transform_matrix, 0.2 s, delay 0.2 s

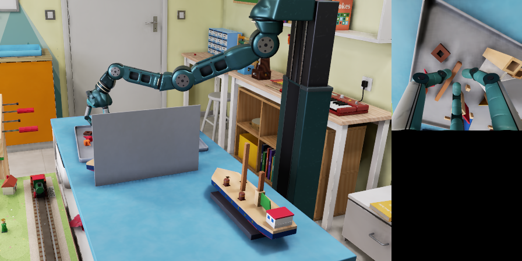R 709 -131 44, 1 0 -100, -100 1 -1, 25, tips 0 -21 152, 18 11 152, -18 10 152. Base. Camera 690 1544 624, -21 -92 -34, -98 21 3
matrix: -0.013 -1.000 0.005 0.709 -1.000 0.013 0.001 -0.131 -0.001 -0.005 -1.000 0.044; gripper: 0.025; thumb: 0.000 -0.021 0.152; index: 0.018 0.011 0.152; middle: -0.018 0.010 0.152
base: 0.000 0.000 0.000

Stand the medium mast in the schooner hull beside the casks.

matrix: -0.012 -1.000 0.006 0.709 -1.000 0.012 0.001 -0.131 -0.001 -0.006 -1.000 0.019; thumb: 0.000 -0.020 0.152; index: 0.019 0.011 0.152
